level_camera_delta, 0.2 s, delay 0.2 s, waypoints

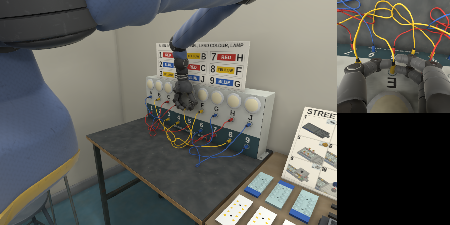R 94 350 1060, 12 99 11, -73 1 69, 6, tips 0 -15 159, 15 13 160, -15 13 160. Base. Camera 511, 0 33 94, 100 1 0

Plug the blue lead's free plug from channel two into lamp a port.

R499499500499501501494t500505498i500494498m500494498 B500500500
